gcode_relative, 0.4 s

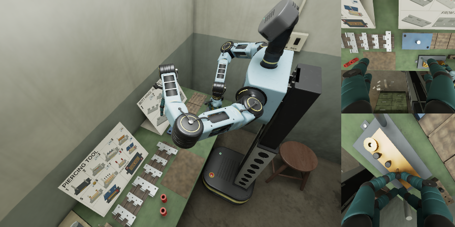R 263 -71 94, 0 0 -100, 75 -66 0, 7, tips 19 -11 130, 19 12 130, -19 6 128, -19 -6 128. L 424 236 362, 0 0 -100, 0 -100 0, 112, tips 19 66 131, 19 -66 131, -19 -66 131, -19 66 131. Base. Camera 84 742 1002, 37 -54 -75, -87 -49 -8

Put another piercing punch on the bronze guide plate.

T1 G91 G1 X-1.0 Y1.2 Z-7.7 A0.5 B0.0 C0.5 S0.0
